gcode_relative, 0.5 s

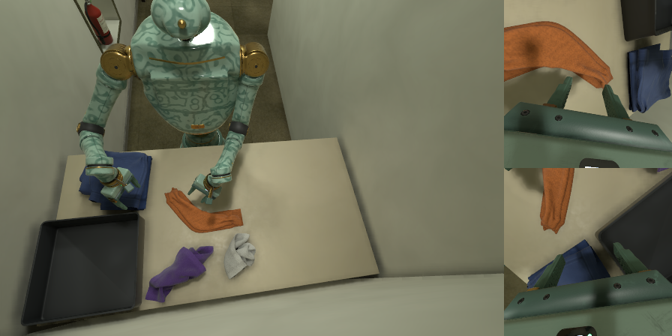R 446 -274 198, 18 15 -97, 90 -42 10, 89. L 444 -25 117, 10 -53 -84, -48 -77 42, 56. Base. Camera 807 67 1186, -40 14 -90, 13 99 10

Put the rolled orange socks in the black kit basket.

T1 G91 G1 X-0.1 Y-8.5 Z6.2 A0.6 B-0.5 C1.4 S89.1
T2 G91 G1 X-5.8 Y-17.4 Z-3.5 A-4.8 B11.5 C15.6 S56.4
